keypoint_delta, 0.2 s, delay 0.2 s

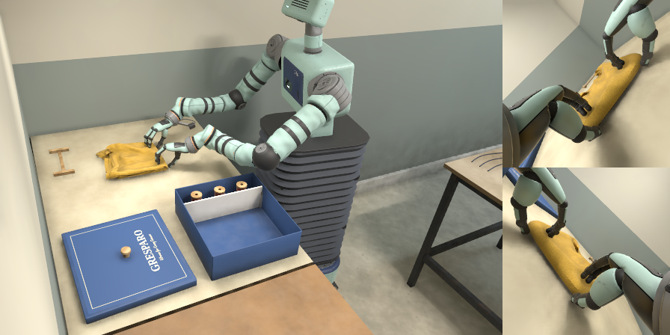R -312 899 1477, -30 90 -32, -63 -44 -63, 30, tips 13 18 105, 18 61 105, 4 61 105. L -250 900 1361, -43 90 -7, 89 44 14, 30, tips 12 -18 104, 18 -61 105, 4 -61 105. Base. Camera 923, 5 55 83, 100 -8 0

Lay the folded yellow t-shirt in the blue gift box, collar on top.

R499502499503501503498497497t500500500 L499501500504502500496498499t500500500
